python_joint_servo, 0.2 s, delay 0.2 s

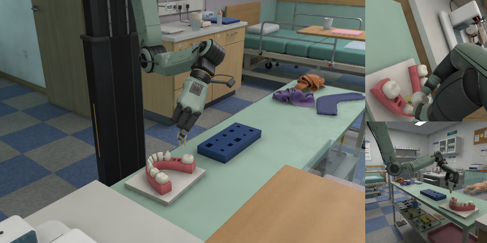R joints 8 8 103 -41 -94 30, 520 -206 140, -30 -23 -93, 58 -82 2, 9, tips 20 36 149, 21 73 151, 8 54 76, -14 52 68. Torso joints 755. Camera 1185 -882 605, -64 65 -41, 71 70 0
arm.servo_j([0.147, 0.141, 1.791, -0.714, -1.634, 0.519])
arm.gripper.move(0.009)
arm.move_thumb(0.020, 0.036, 0.149)
arm.move_index(0.021, 0.073, 0.151)
arm.move_middle(0.008, 0.054, 0.076)
arm.move_ring(-0.014, 0.052, 0.068)
torso.move(0.755)

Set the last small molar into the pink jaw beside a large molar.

arm.servo_j([0.174, 0.205, 1.651, -0.762, -1.674, 0.575])
arm.gripper.move(0.000)
arm.move_thumb(0.022, 0.047, 0.147)
arm.move_index(0.023, 0.063, 0.147)
arm.move_middle(0.008, 0.053, 0.077)
